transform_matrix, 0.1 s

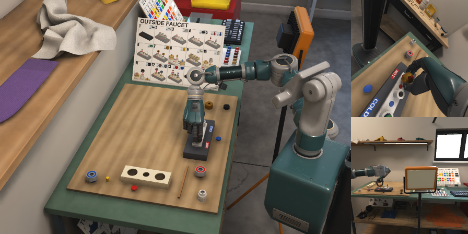R 497 -202 84, -1 -1 -100, -45 89 -1, 29, tips 15 29 125, 24 73 126, 6 73 125, -10 41 66, -21 39 59. Base. Camera -121 940 1152, 42 -67 -60, -85 -53 0
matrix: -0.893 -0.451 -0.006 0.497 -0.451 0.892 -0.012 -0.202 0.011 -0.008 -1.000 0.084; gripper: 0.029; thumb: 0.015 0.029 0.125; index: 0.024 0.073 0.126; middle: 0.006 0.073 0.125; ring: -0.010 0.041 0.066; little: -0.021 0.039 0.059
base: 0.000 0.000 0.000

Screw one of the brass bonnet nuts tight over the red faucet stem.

matrix: -0.928 -0.372 -0.008 0.497 -0.371 0.928 -0.011 -0.203 0.012 -0.007 -1.000 0.084; gripper: 0.013; thumb: 0.018 0.055 0.115; index: 0.022 0.057 0.122; middle: 0.006 0.059 0.120; ring: -0.010 0.041 0.063; little: -0.020 0.039 0.057
base: 0.000 0.000 0.001
